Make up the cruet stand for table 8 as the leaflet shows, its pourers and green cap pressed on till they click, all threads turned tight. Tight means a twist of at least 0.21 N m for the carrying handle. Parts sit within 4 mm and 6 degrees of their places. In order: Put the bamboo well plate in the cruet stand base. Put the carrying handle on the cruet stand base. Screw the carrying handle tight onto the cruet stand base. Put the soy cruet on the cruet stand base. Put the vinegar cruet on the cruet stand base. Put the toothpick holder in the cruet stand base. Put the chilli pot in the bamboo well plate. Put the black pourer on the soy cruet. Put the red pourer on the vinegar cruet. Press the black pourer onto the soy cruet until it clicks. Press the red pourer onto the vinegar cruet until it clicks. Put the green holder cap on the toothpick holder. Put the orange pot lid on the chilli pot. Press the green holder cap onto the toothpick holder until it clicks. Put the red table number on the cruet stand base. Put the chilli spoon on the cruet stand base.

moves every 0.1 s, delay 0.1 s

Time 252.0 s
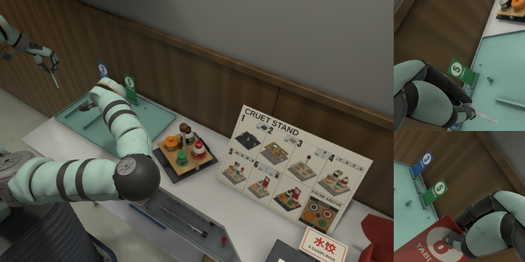C548 R445671429499598519497481598000t515538603i518549606m505546605e475628332 L372671476500600501407500463000t513467605i517453606m503455605e276639478

B494437500
B494435501
B493434501
B493435500
B494439500
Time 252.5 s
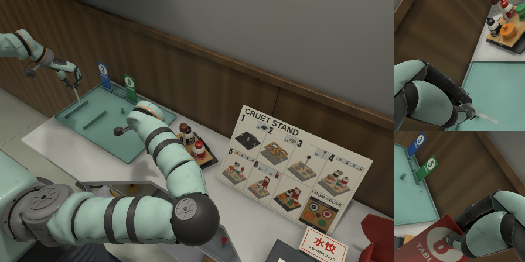C548 R472671407499598519497481598000t515538603i518549606m505546605e502628311 L400671454500600500407500462000t513467605i517453606m503455605e302639456

B494444500
B495450500
B496457500
B497466500
B497476500
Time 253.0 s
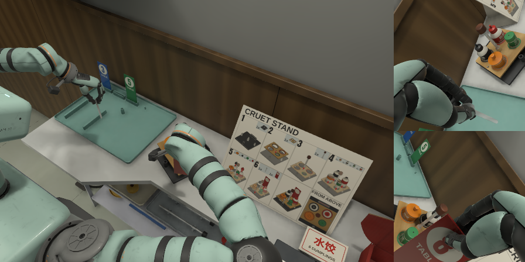C548 R495671389499598519497481598000t515538603i518549606m505546605e526628292 L422671436500600501407500462000t513467605i517453606m503455605e325640437

B498487500
hold
hold
hold
hold
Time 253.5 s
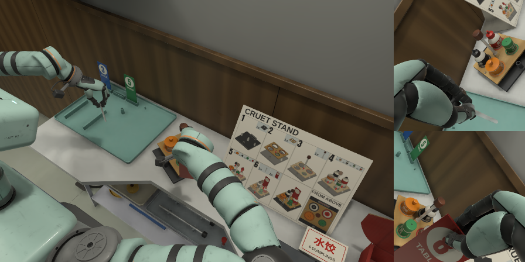C548 R497671386500598519496481598000t515538603i518549606m505546605e531628288 L425671433500600500407500462000t513467605i517453606m503455605e330640432

hold
hold
hold
hold
hold
